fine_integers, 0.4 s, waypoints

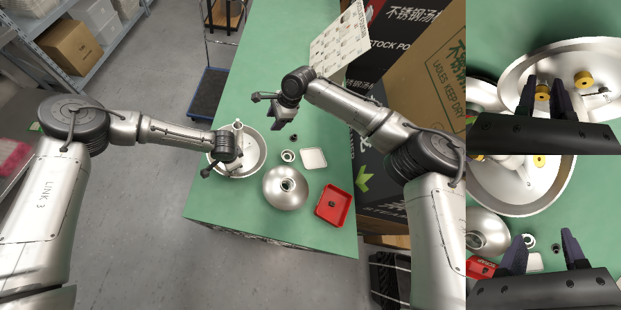R 621 -124 189, -4 19 -98, 98 20 0, 52. L 483 19 89, 9 -17 -98, 87 49 0, 23. Base. Camera 221 4 716, 43 3 -90, 6 -100 0
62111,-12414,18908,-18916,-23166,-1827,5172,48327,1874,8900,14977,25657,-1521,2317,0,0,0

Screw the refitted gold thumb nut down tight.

62083,-12414,18921,-18916,-23165,-1825,5172,48337,1885,8900,15085,25596,-1530,3318,0,-3,-2
